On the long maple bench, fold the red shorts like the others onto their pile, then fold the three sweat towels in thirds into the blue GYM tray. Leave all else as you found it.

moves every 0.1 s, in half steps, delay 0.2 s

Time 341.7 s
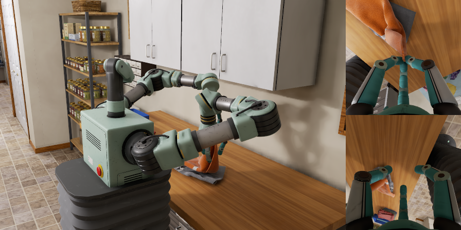C516 R535628557512598516404516478057t500464647i532518647m469518647e563568487 L545625623512599507585486551000t500511647i505497644m496498644e473567647

hold
L497498502
L496496505
hold
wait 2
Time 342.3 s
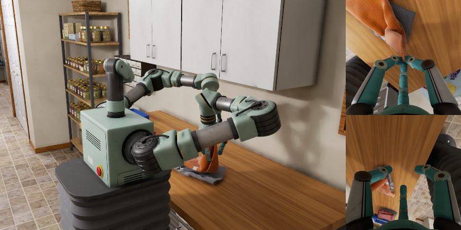C516 R535628557512598516404516478057t500464647i532518647m469518647e563568487 L545625624512599507585486551000t500511647i505497644m496498644e473567647

L501510494
L505522489
L511540485
L516552481
L518560477
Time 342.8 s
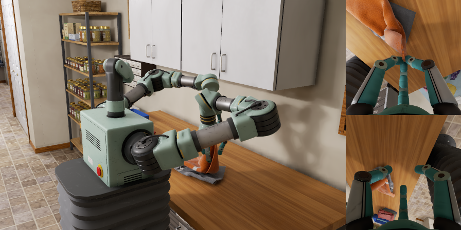C516 R535627557512598516404516478057t500464647i532518647m469518647e563568487 L546627623512599507585486551000t500511647i505497644m496498644e473569647

L520558476
L520556476
L520556476
L522556475500502500500
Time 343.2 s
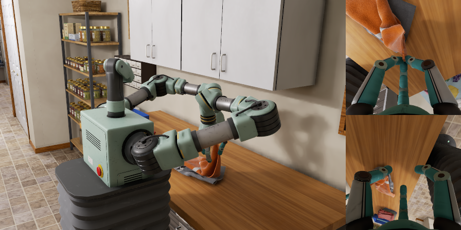C516 R535628557512598516404516478057t500464647i532518647m469518647e563568487 L549637619512599507585486551000t500511647i505497644m496498644e478575645

L522556472500506503500
L522556472498508504500
L522554472496508505500
L525554473496508505500
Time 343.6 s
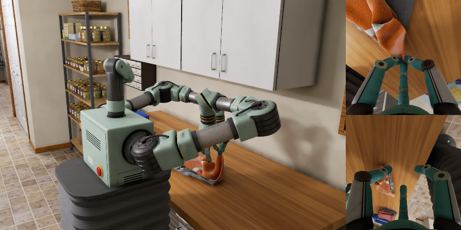C516 R535628557512598516404516478057t500464647i532518647m469518647e563568487 L553647615511599507585487551000t500511647i505497644m496498644e484582642

L523552474499508506500
L520542476500508503500
L513530481500506503500
L505516489
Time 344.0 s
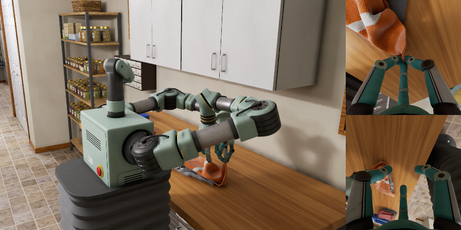C516 R535628557512598516404516478057t500464647i532518647m469518647e563568487 L559659610507600505589492546000t500511647i505497644m496498644e491590636

L499504496
hold
hold
hold
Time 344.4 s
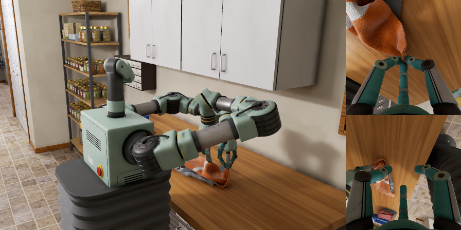C516 R535628557512598516404516478057t500464647i532518647m469518647e563568487 L561664607506600504590493543000t500511647i505497644m496498644e494593632

Lt500474482i475514478m524513479
Lt500492492i492504492m507503493
Lt500513498i514492501m485491502
Lt500520500i522487503m477486504
Lt500521500i525485504m474484504
Lt500513501i515490503m484490503
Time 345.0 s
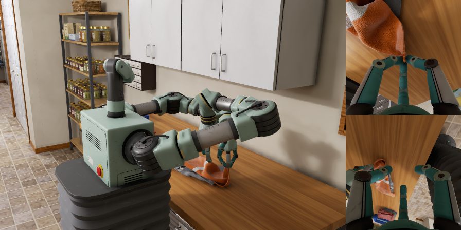C516 R535628557512598516404516478057t500464647i532518647m469518647e563568487 L562664607506600504590493543008t500516645i509495643m492496643e494593632

Lt500504500i506496501m494496501
Lt500499500i500500501
Li499501500m501501500
Lt500499500
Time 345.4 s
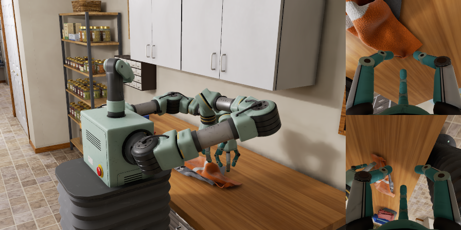C516 R535628557512598516404516478057t500464647i532518647m469518647e563568487 L561664607506600504590493543050t500533647i528483647m471483647e494593632

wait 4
L500482497500508500500
L505466494500516500500
L510446490501524502500
L512438489501530502500
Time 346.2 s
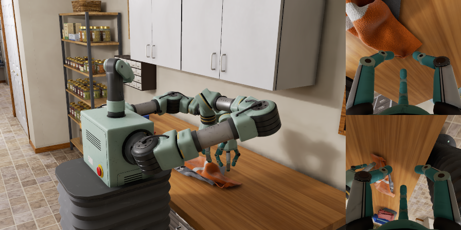C516 R535628557512598516404516478057t500464647i532518647m469518647e563568487 L562662607506600504591493541048t500532646i527484647m472484647e494592632

L510444490500536500500
L505456494500538500500
L502466499499538498500
L501470502500538497500
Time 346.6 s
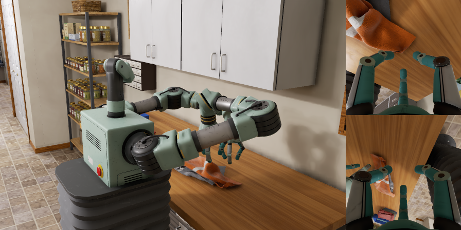C516 R535628557512598516404516478057t500464647i532518647m469518647e563568487 L565652605506600503598494521048t500532646i527484647m472484647e495586629

L500472503498538497500
L500474500499538498500
L500478500499538498500
L499480498499538498500
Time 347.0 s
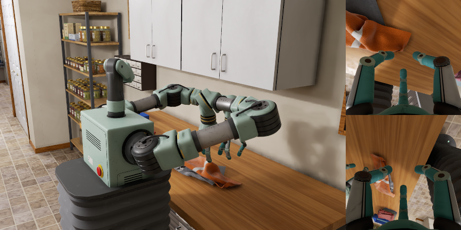C516 R535628557512598516404516478057t500464647i532518647m469518647e563568487 L566647605508600501600492496048t500532646i527484647m472484647e495582628

L497482500499538498500
L498484501498538497500
L498488501498538497500
L497490502499536498500
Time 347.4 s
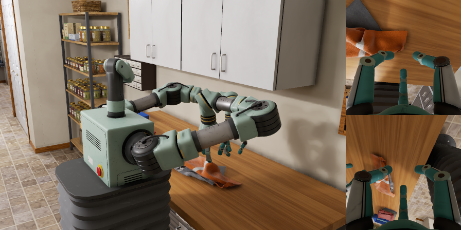C516 R535628557512598516404516478057t500464647i532518647m469518647e563568487 L566644605508600498596492472048t500532646i527484647m472484647e494580629

L496492501500530497500
L496494501500524497500
hold
hold
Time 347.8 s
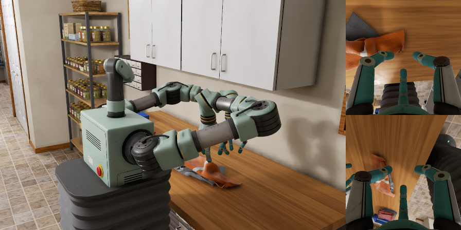C516 R535628557512598516404516478057t500464647i532518647m469518647e563568487 L566642605509599496587490451048t500532646i527484647m472484647e493580629

hold
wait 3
L493500500
hold
L496498501
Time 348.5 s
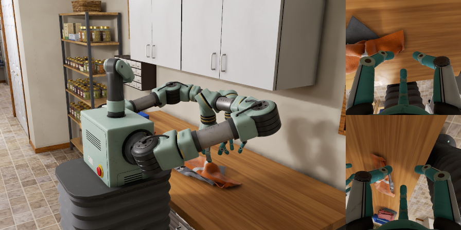C516 R535628557512598516404516478057t500464647i532518647m469518647e563568487 L566642605510599495585489448048t500532646i527484647m472484647e493580629

hold
hold
hold
B500502500
B500509500
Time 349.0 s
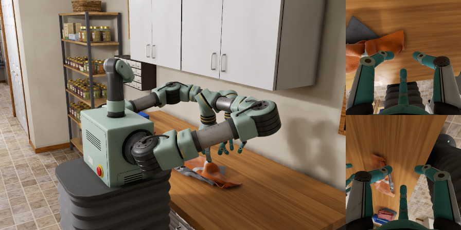C516 R535628557512598516404516478057t500464647i532518647m469518647e563568487 L566643605509599495585489448048t500532646i527484647m472484647e493580630

B500518500
B500527500
B500536500
R491496509 B499545500
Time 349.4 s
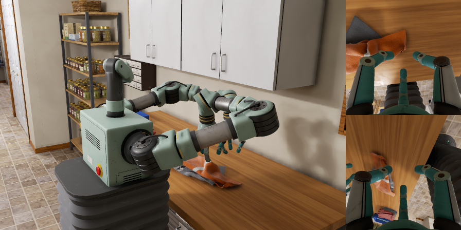C516 R533628560512598517404515478057t500464647i532518647m469518647e561568490 L564643608509599496585490448048t500532646i527484647m472484647e491580633

L492498503 B499552500
B500557500
B500561500
B499564500
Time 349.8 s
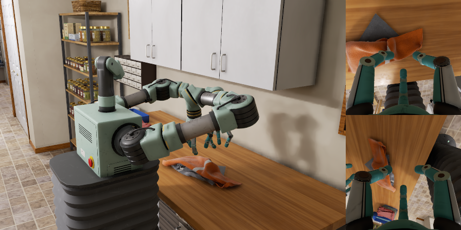C516 R521627578512598516404516478057t500464647i532518647m469518647e551568507 L552643626510599495585489448048t500532646i527484647m472484647e480580649

B499566500
B500567500
B500566500
B500563501
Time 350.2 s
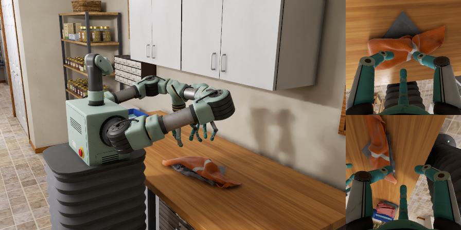C516 R506628601512598516404516478057t500464647i532518647m469518647e535568528 L537643649509599495585490448048t500532646i527484647m472484647e465580671

B499559501
B499554500
B500547500
B500540500
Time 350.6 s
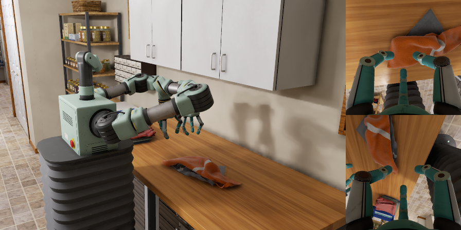C516 R490627624512598516404516478057t500464647i532518647m469518647e520568551 L521643673510599495585489448048t500532646i527484647m472484647e450580694

B500532500
B500523500
B500513500
hold
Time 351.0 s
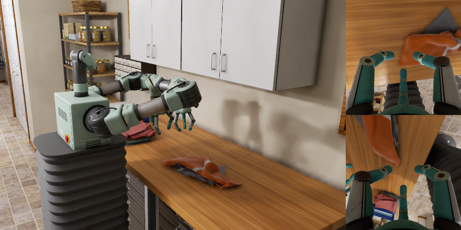C516 R481627638512598516404516478057t500464647i532518647m469518647e510568566 L512643686510599495585489448048t500532646i527484647m472484647e440580709

hold
hold
hold
hold
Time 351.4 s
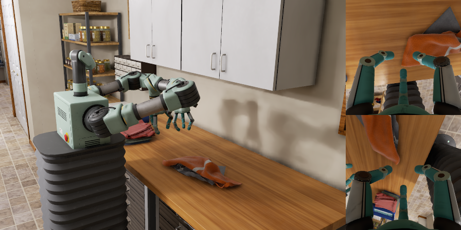C516 R481628639512598516404516478057t500464647i532518647m469518647e509568569 L512643687509599495585489448048t500532646i527484647m472484647e438580712

hold
L494504502499506498500
L497512492499516498500
L501522484496526498500
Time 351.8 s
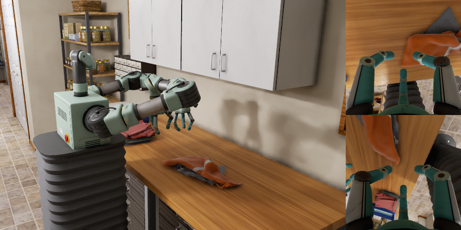C516 R481628639512598516404516478057t500464647i532518647m469518647e509568569 L512643687509599495585489448048t500532646i527484647m472484647e438580712

L502528482496532498500
L501536484496536498500
L501538487496538498500
L499542488495538496500
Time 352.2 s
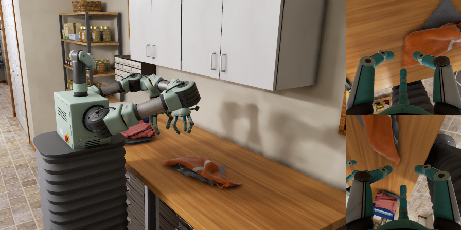C516 R481628639512598516404516478057t500464647i532518647m469518647e509568569 L512647684509599492575487435048t500532646i527484647m472484647e439583712

L499542488495538496500
L499544488495538496500
L499544488495536496500
L499548491495536496500
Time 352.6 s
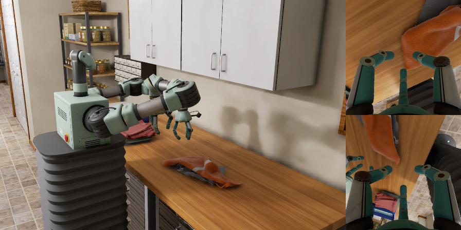C516 R481628639512598516404516478057t500464647i532518647m469518647e509568569 L513656682509599486556484419048t500532646i528484647m472484647e440589712

L500548493496536498500
L498550494496536498500
L497550495496532498500
L497552495498520497500
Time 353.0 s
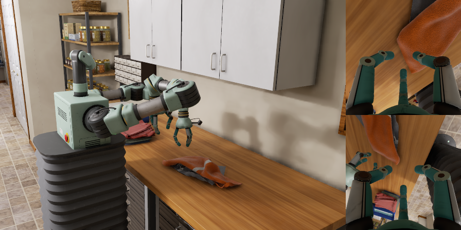C516 R481628639512598516404516478057t500464647i532518647m469518647e509568569 L514664680507598482537481409048t500532646i528484647m472484647e442596711

L497554495499510498500
L496558498
L496560498
L497550500
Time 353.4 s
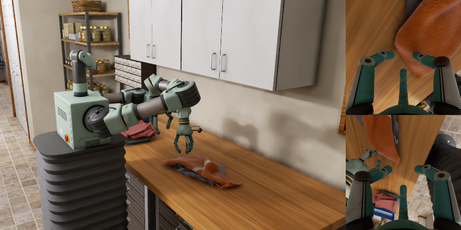C516 R481628639512598516404516478057t500464647i532518647m469518647e509568569 L514676679505598479522479405048t500532646i528484647m472484647e443603709

L497536500
L496520501
hold
hold
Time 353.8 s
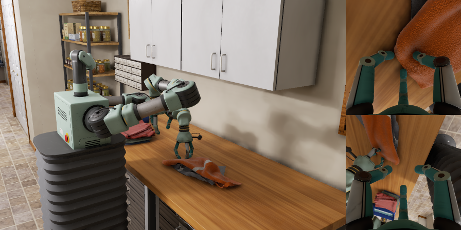C516 R481628639512598516404516478057t500464647i532518647m469518647e509568569 L514685679505598479522479405048t500532646i528484647m472484647e444610707

hold
Lm500499500
Lt500496500i496502500m504501500
L494500499499500498500t500495500
L494500499496500498500i495503500
L496500501494500499500t500495500i495503500m504502500
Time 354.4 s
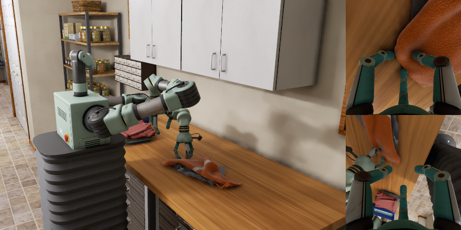C516 R481627639512598516404516478057t500464647i532518647m469518647e509568569 L514685679505598479522479405046t500531647i527485647m473485646e444610706

L497500500494500499500t500495500i495503500m504502500
L497500500493498497500t500495500i495502500
L498500497493498497500t500495500i495502500m504501501
L496500498493500497500t500495500i496502500m503501501
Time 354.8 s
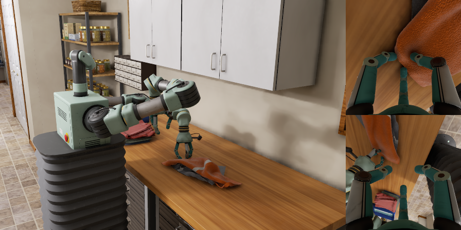C516 R481628639512598516404516478057t500464647i532518647m469518647e509568569 L514685679505597477522477405036t500526647i522488647m477488646e443611707

L496500498494500499500t500495500i496503500m503501501
L496502498494500499500t500495500i496503500m504502500
L496502498494500499500t500495500i496503500m504501500
L497502495493500497500t500495500i496502500m504501500
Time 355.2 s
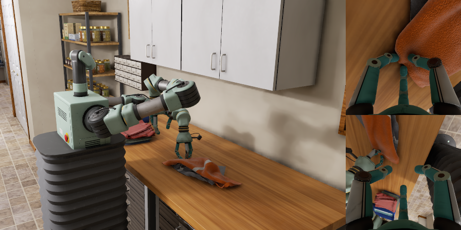C516 R481627639512598516404516478057t500464647i532518647m469518647e509568569 L514686679507596473522473406025t500520647i517490647m481490646e443612708

L497502495493500497500t500495500i496502500m504501501
L495502493494500499500t500494500i495502500
L497502492494500499500t500494499i495502500m504501500
L496502491494500499500t500494499i495503500m505502500
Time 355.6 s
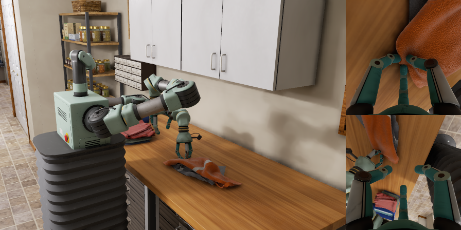C516 R481627639512598516404516478057t500464647i532518647m469518647e509568569 L515686678508595469522469408014t500514647i513493647m485492646e442613709

L498504490494500499500t500493499i495503500m505502500
Lt500497499i499501499
L495504493497500500500t500499499i500501499m506503499
L495506493t500489494i488508493m512506493
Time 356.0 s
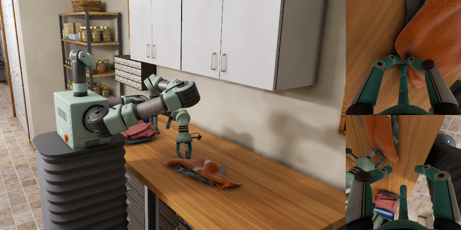C516 R481627639512598516404516478057t500464647i532518647m469518647e509568569 L515686677508594467522466409008t500511647i510494647m487494647e442614709

Lt500481490i478514486m521511486
Lt500475485i471517478m527515479
hold
Lm526513480
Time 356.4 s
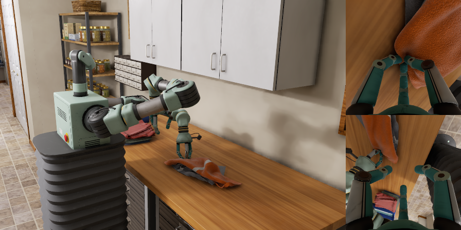C516 R481627639512598516404516478057t500464647i532518647m469518647e509568569 L515686676509593465522464409004t500510647i509494647m490496646e442615709

Li473517479
hold
L496500498
L496492498504498502500
L495478496507496503500
L495460493511492505500
L494446492512490506500m522510483
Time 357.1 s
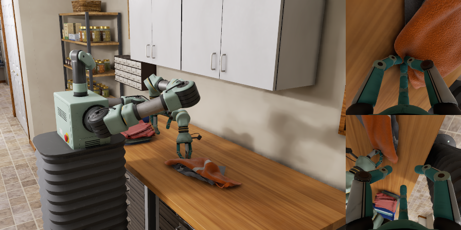C516 R481627639512598516404516478057t500464647i532518647m469518647e509568569 L515686676509593465522464409003t500509647i508494646m491496646e442614709

L493438493512484506500t500480487i480517482m518509486
L491436494512480506500i480517482
L489436498511474505500
L490448500509476503500
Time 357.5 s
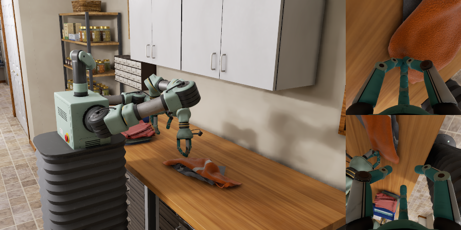C516 R481628639512598516404516478057t500464647i532518647m469518647e509568569 L515677675507596473529472409000t500507646i502493645m496500642e443607709

L493470500504484502500
L496488501
hold
Rt500502500i498499500m502499500 L496498501500500500500t500482488i482515484m517507488
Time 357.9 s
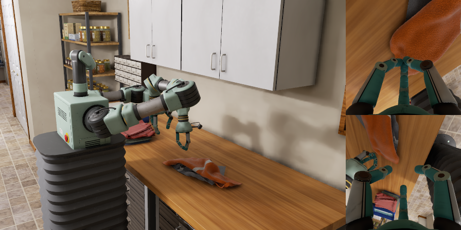C516 R481627639512598516404516478057t500464647i532518647m469518647e509568569 L514668675508598480543478412000t500507646i502493645m496500643e443599710

R497500500500504500500t500504499i495497499m505497499 L491492504500494500500t500489492i489511489m511503492
R498502501500510500500t500501500i499499500m501499500 L485484510500488500500t500508498i508500498m493492500
R498506501500518500500t500506499i493496498m507496498 L479472522497478500500t500524500i526489502m476482504
R501510504498524501500t500500501i500500501m499500500 L473464531496468501500t500529501i530487502m472480505
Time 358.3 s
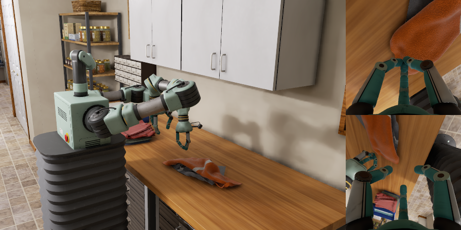C516 R481628639512598516404516478055t500465647i531518647m469518647e509568569 L514668675508598479544478413000t500508646i502493645m496500642e442599710

R502514503500528503500i500501500m499500500 L467460537496462501500i525489503
R503516505500530503500i502501501m498501501 L465462537496462501500m488493501
R504516502500532503500t500499500i501501500 L463464538496462501500t500503500i505499500
R502516503500532503500 L465466537496462501500i501500500m499500500
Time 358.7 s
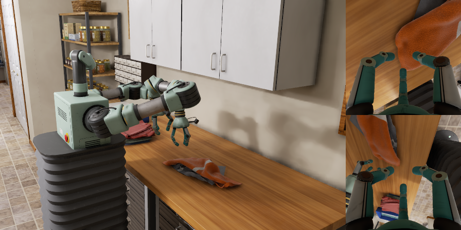C516 R482630639513598514401514492048t500467647i528516647m472516646e509569571 L510662680511597479560477423051t500535647i528482647m472483646e437595718

R502516503500530503500 L463472538496460501500t500499500
R502518503498530501500 L463476538494462502500i499500500
R502518506498530501500 L461478539488464504500m501501500
R501520509498530501500 L463480541483466504500t500499500
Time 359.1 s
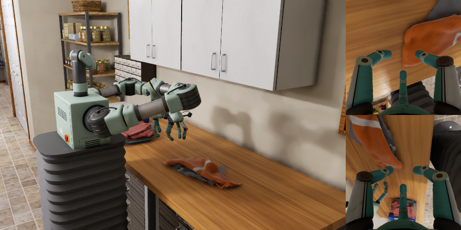C516 R483633640514598511402512513050t500467647i528517647m471516647e510572573 L503657687516597480577475441059t500538647i533481647m468481646e429592727

R500520514500530503500 L458484541479468505500i499501500
R500520517498530504500 L458486541476470504500
R499520523498530504500 L456486543476470504500
R498520526498530504500 L458486541476468504500
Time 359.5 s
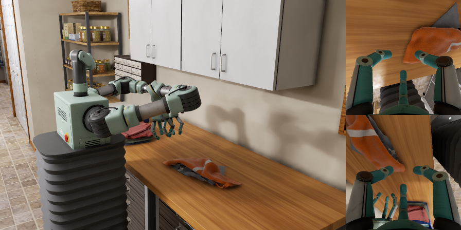C516 R484637641514599507405512529050t500466647i529517647m471516647e511575577 L498653694519595476588473461058t500537647i532481647m468481646e419592735

R498522528498530504500 L458488541476468504500
R499524530498530504500 L457490540476470504500
R499526530498530504500 L457494540476470504500
R500526532498530501500 L460494540476470504500
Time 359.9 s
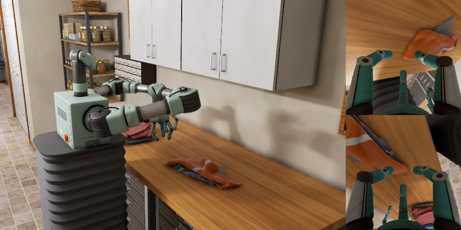C516 R484642646512599503414509550050t500466647i529517647m471516647e511578584 L489651703523591465595471487056t500536647i531482647m468482646e407595743

R500526532498530501500 L461496539475470506500
R500526532497530502500 L463496538474472508500
R501528533497530502500 L465498537472474509500
R502530535496530501500 L466498536472474509500
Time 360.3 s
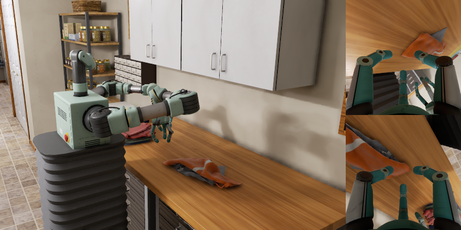C516 R484647652511599499425509566050t500466647i529517647m471516647e511583592 L482650710529585456596473511056t500536647i531482647m468482646e395600749

R504534537496530501500 L466500536472474509500
R503534539494530502500 L466498536472474509500
R505534543494530502500 L466500536471474511500
R505534545496530501500 L468498535471476511500
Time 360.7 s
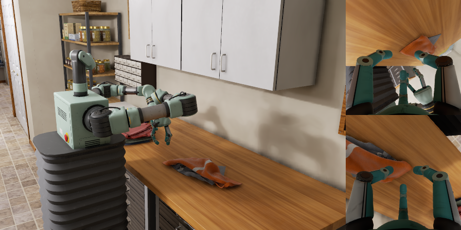C516 R484652658509599494438510577050t500466647i529517647m471516647e509588600 L476650717532579447594481529056t500536647i531482647m468482646e385604752

R505532538497526500500 L472498529475478510500
R503526529497520500500 L479498522482484505500
R501516516500512500500 L488498511490490502500
R501506504500506500500
